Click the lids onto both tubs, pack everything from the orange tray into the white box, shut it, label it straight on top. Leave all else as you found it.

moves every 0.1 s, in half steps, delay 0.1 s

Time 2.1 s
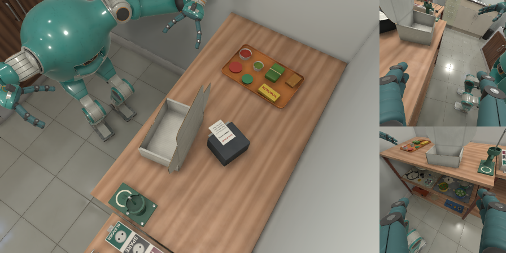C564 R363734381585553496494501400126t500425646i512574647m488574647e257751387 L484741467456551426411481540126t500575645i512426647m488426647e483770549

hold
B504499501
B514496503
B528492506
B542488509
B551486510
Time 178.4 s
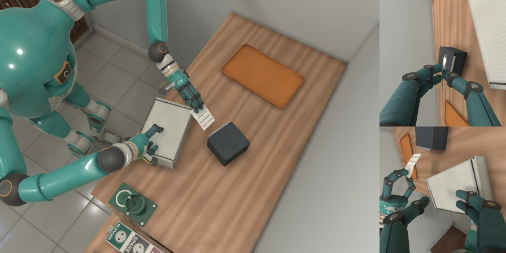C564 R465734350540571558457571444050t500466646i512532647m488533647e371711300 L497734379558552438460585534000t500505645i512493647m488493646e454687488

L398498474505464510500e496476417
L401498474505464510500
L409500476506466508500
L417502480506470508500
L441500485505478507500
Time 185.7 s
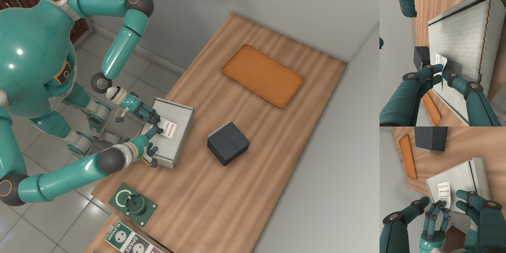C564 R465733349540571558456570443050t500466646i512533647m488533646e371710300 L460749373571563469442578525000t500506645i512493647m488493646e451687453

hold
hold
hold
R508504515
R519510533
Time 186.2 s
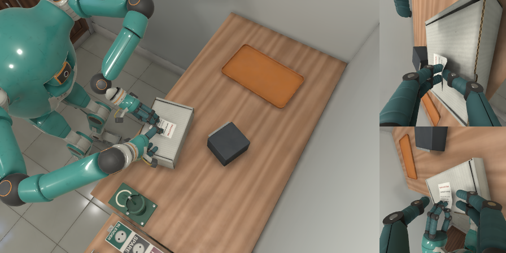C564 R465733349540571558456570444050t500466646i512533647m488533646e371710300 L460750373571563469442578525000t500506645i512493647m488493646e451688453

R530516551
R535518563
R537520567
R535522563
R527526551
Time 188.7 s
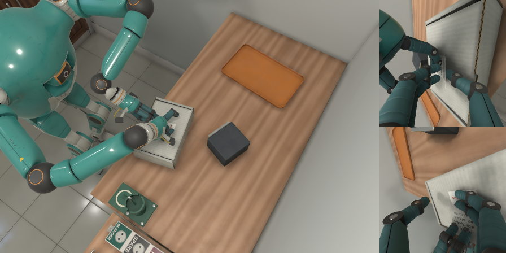C564 R477749372540571557457570443048t500466646i512530646m488532646e385718310 L460750373571563469442578525011t500515646i512487647m488487646e451688453

hold
Ri500513502m500509501 L500500500
Lt500500499
Ri500513502m500509501 Lt500499499
Ri500514501 Lt500498499
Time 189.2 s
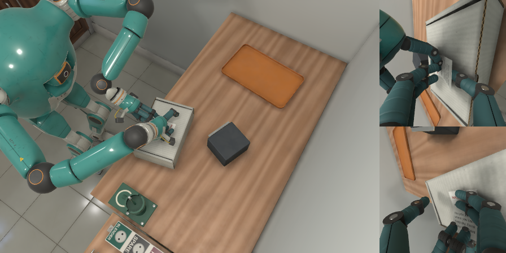C564 R477749373540571558457570443049t500466646i512531646m488532647e385718310 L460750373571563469442578525020t500521645i512484647m488484646e451688453

Lt500497500
Rm500509501 Lt500497500
Ri500514501 Lt500497500
R499518499i500515501 L496500502
Rm500509501 L493498502t500498500
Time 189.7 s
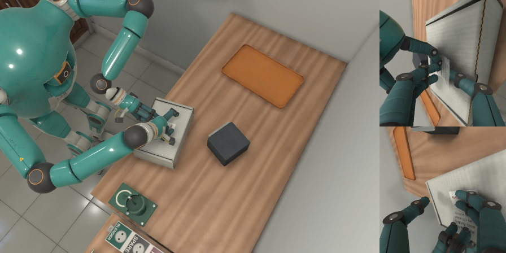C564 R477749373540571558457570443049t500466646i512532646m488533647e385718310 L460750373571563469442578525017t500518645i512484647m488484646e451688453

L489498504t500498500
Ri500515502 L485496505
Ri500516502 L482494505
L485494505
L490496502
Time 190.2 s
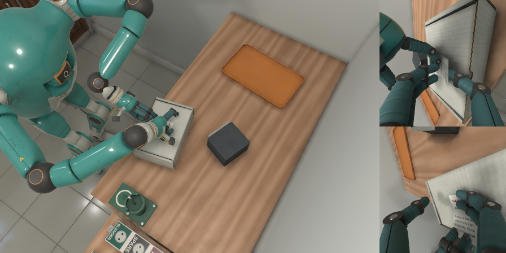C564 R476748373540571558457570443050t500466646i512532647m488533647e385718310 L457749374571563469442578525016t500517646i512484647m488484646e451687452

hold
hold
hold
Ri500516501 L493492505t500507500i500493500m500493500
L488480513t500518499i500484500m500484500
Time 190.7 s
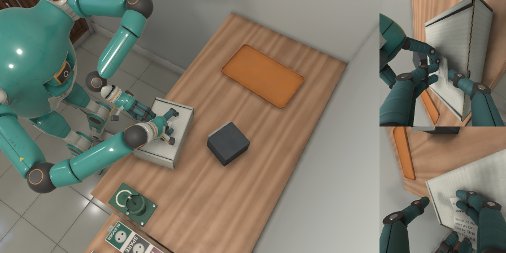C564 R476748373540571558457570443050t500466646i512533647m488534647e385718310 L456748375571563469442578525016t500517646i512484647m488484646e451687452

L499468531t500517500i500484500m500484500
L517460550i500488500m500488500
Rm500507501 L532452563e507460583
R500518497 L538450568
R497508497 L538452563
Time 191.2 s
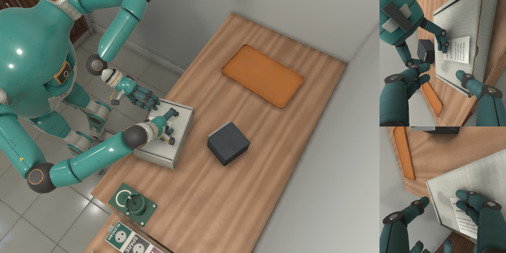C564 R476748373540571558457570443050t500466646i512533647m488534647e385718310 L460736389571563469442578525050t500534645i512467647m488467647e452678469

R492498501 L532460555
R475494504i500515500e482492484 L522470538
R460494510m500503500e475490477 L514482523
R454500513i500509499m500496499e475492477 L506492511
R457504513i500504500m500494499
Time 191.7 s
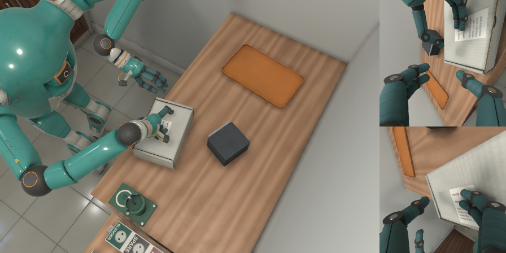C564 R471747374540571558457570443058t500466646i512543647m488540648e382716308 L465729398571563469442578525050t500534645i512467647m488467647e451675482

R469512510i500501500m500494499
R483516507i500499500
R493520502i500499500
R496522502i500500501
R499518501i500502501
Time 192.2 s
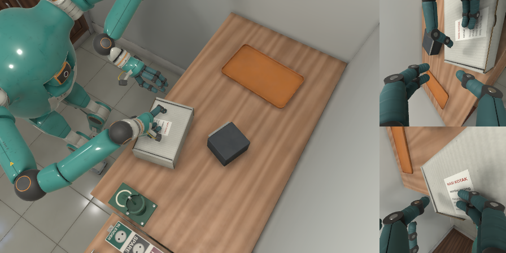C564 R465748376540571557457570443051t500466646i512535646m488534646e378716304 L465729398571563469442578525050t500534645i512467647m488467647e451675483

Ri500504502
Ri500506502
R502512504
Ri500508502m500501501
hold
Ri500509502m500502501 L503500500
hold
Ri500510502 L503502500
Rm500503500 L503502500
Ri500511502
hold
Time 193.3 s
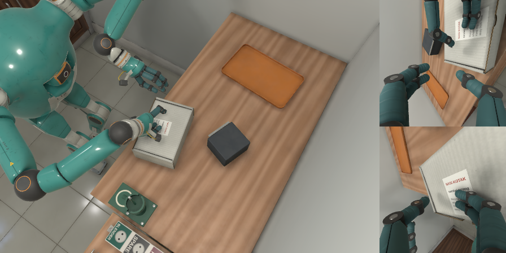C564 R465749376540572557456570443049t500466646i512531646m488532646e378717304 L465729398571563469442578525050t500534645i512467647m488467647e451675483

R501504501i500511502m500503501
R500488500i500512502m500503501
R498470485m500501500
R492452458m500499500
R486444434i500496499
R482442420i500492499m500499500
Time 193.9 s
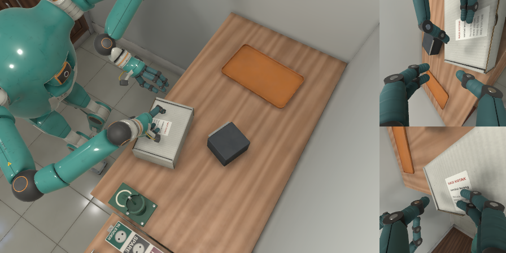C564 R464743372539572558456570443055t500466646i512542648m488534647e376714303 L465729398571563469442578525050t500534645i512467647m488467647e451675483

R484446419i500492499
R484450424i500495499
R486460440
R490474460
R496488478
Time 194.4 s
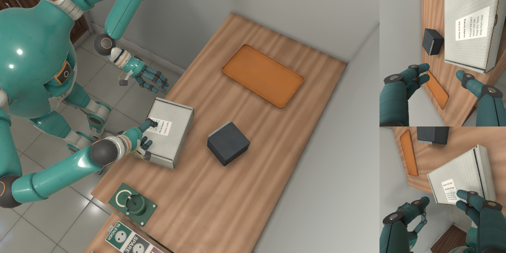C564 R460729352540571558456570444051t500466646i512534647m488534647e367708298 L465729398571563469442578525050t500534645i512467647m488467647e451675483

R499494492
hold
hold
R500502500
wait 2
R500502500
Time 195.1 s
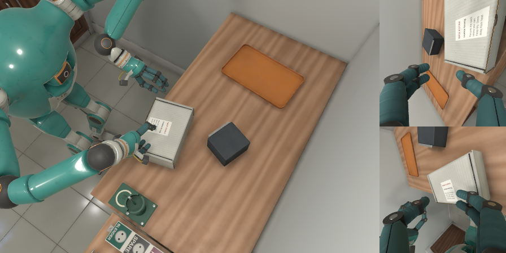C564 R459728349540571558456570443051t500466646i512533647m488534647e367707297 L465729398571563469442578525050t500534645i512467647m488467647e451675483

hold
hold
hold
R507508514
R515516529500498500500
R523524547500496500500
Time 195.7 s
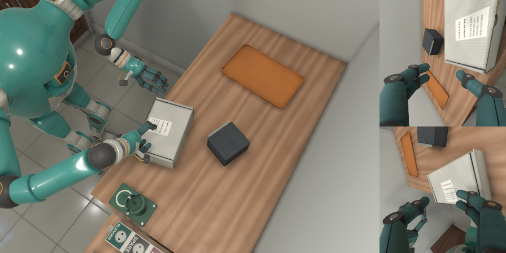C564 R460729351539571558456570443051t500466646i512533647m488534647e367708298 L465729398571563469442578525050t500534645i512467647m488467647e451675483

R528530556500496500500
R531534562500496500500
R531534562500496500500
R529534561501496499500
R526534555501496499500
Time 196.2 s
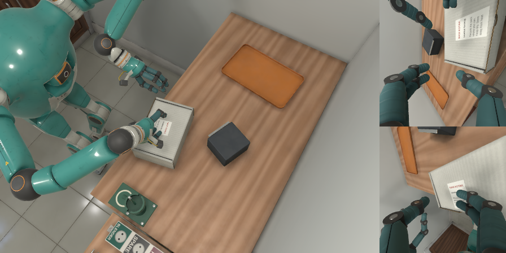C564 R468737367537571560459570442051t500466646i512533647m488534647e377712304 L465729398571563469442578525050t500534645i512467647m488467647e451675483

R520534541
R512534529500498500500
R505534518
R504532511
R500526506
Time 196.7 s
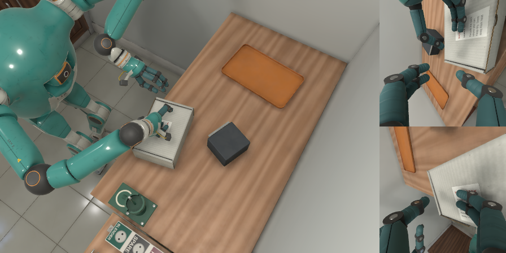C564 R472746376536571561460570441051t500466646i512533647m488534647e383717309 L465729398571563469442578525050t500534645i512467647m488467647e451675483

R501518501e499500499
R504512498500502500500e500496500
R507512495e501502501
R510510495500504500500m500502500
R512510495i500505501
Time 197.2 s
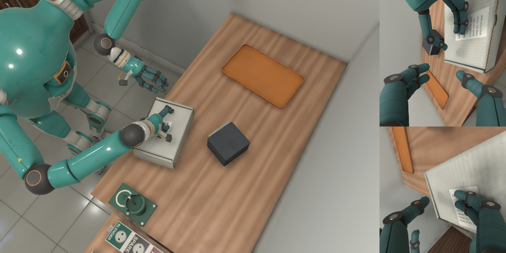C564 R472749376537571560460571442047t500466646i512529646m488530646e383718309 L465730398571563469442578525050t500534645i512467647m488467647e451675483

R515508495500504500500i500507501m500504500
R514508493500504500500i500508502m500505501
R514508493500504500500m500506501
R514510491500504500500i500509502
R511512494500504500500i500509502m500506501
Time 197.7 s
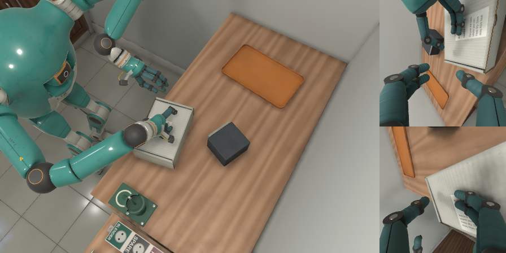C564 R475749375539571559457570443047t500466646i512530646m488531646e385718310 L465729398571563469442578525050t500534645i512467647m488467647e451675483

R508514494i500510502
Rm500507501
Ri500511501
Ri500512501
Rm500508501
R503512497i500513501
R498502496i500513501m500508501
R490492499i500513501m500508501
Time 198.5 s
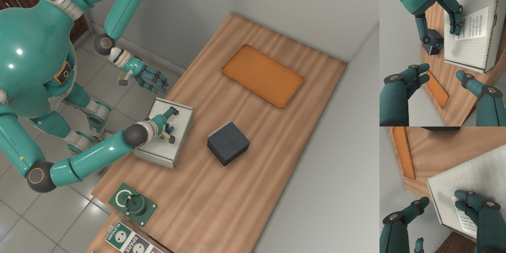C564 R476749375540571558457570444048t500466646i512530646m488532646e385717311 L465729398571563469442578525050t500534645i512467647m488467647e451675483

R466488508i500512501
R444490515m500503501
R434496517500500500500m500496500
R439500518i500501500m500494499
R457508515i500498500
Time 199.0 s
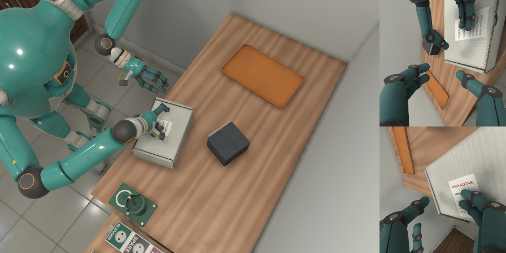C564 R466747377540571558457570444058t500466646i512542647m488539648e379716305 L465729398571563469442578525050t500534645i512467647m488467647e451675483

R476514509i500492500
R490520502i500492499m500499500
R496520502i500494499
R500516500i500498500
R501510501i500501501
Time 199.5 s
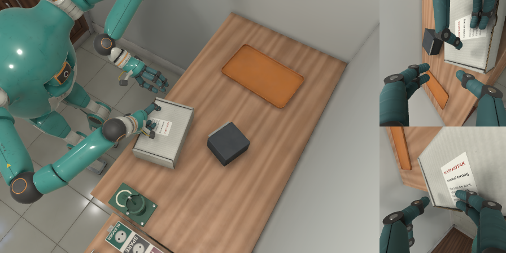C564 R460749379540571558457570444048t500466646i512531646m488532646e375717303 L465729398571563469442578525050t500534645i512467647m488467647e451675483

R503500503i500503501
R503490503i500504501m500504501
R501484501i500505501
R503482500i500503500m500501500
R501488499i500501500
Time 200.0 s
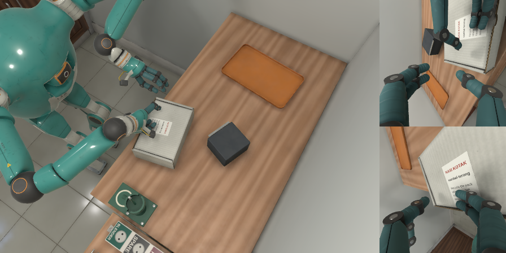C564 R460748379539571558456570443050t500466646i512532647m488533647e375716303 L465730398571563469442578525050t500534645i512467647m488467647e451675483

hold
R500500500
hold
R500498500t500496500i500504500m500504500 L499498501t500504500i500496500m500496500
R499490489t500487500i500512500m500512500 L498492509t500513500i500487500m500487500
R496476475t500481500i500519500m500519500 L494484519t500519500i500480500m500480500
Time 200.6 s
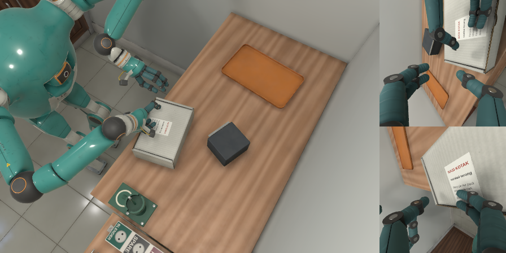C564 R460746379539571558457570444054t500464646i512535647m488535647e375715303 L465729398571563469442578525053t500536645i512466647m488465647e451675483

R490458454t500484500 L490476529t500516500
R488444438 L489472533
R487436430 L488470535
R489436431 L488472535m500499500
R489440437 L492478527
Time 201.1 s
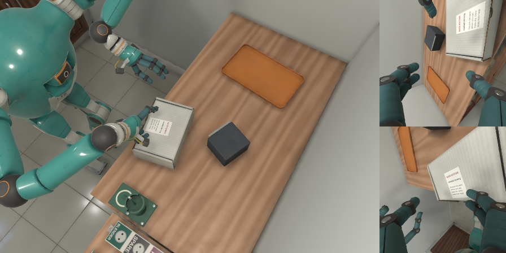C564 R457732364540571558457570444089t500446646i512552647m488552647e369710299 L462722406571563469442578525089t500554646i512447647m488447647e448672491

R490448445 L494486519
R492462461 L498492509
R496478475
R498492487
hold
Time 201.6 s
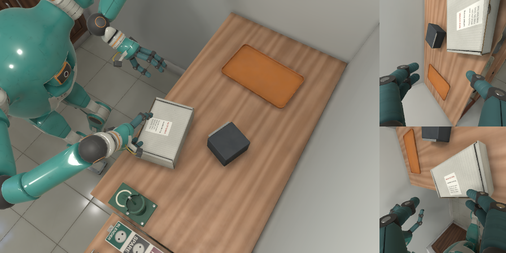C564 R455722353540571558457570444089t500446646i512553647m488552647e365705297 L461719410571563469442578525090t500554646i512447647m488447647e447671496

hold
hold
hold
R501500501
R501498501 L499500499
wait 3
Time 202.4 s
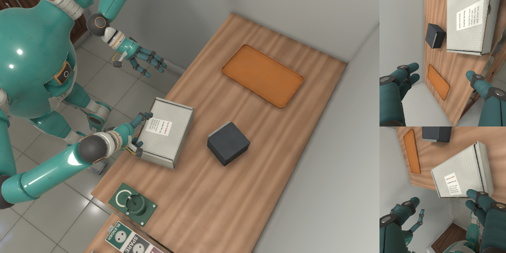C564 R455722353540571558457570444089t500446646i512553647m488552647e365705297 L461719410571563469442578525090t500554646i512447647m488447647e447670496

hold
hold
hold
hold
hold
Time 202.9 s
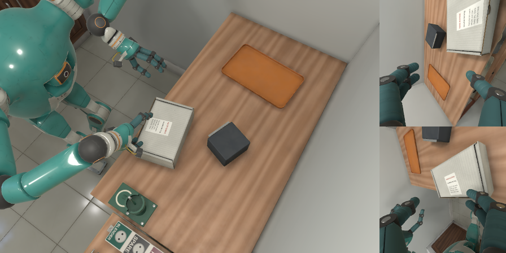C564 R455722353540571558457570444089t500446646i512553647m488552647e365705297 L461719410571563469442578525090t500554646i512447647m488447647e447670496

hold
hold
hold
hold
hold
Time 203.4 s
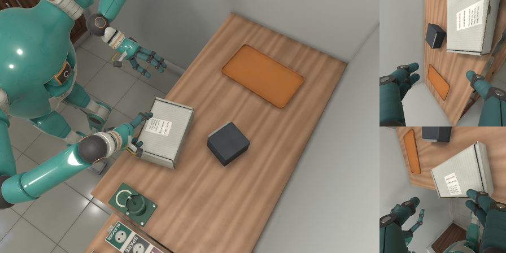C564 R455722353540571558457570444089t500446646i512553647m488552647e365705297 L461719410571563469442578525090t500554646i512447647m488447647e447670496

done
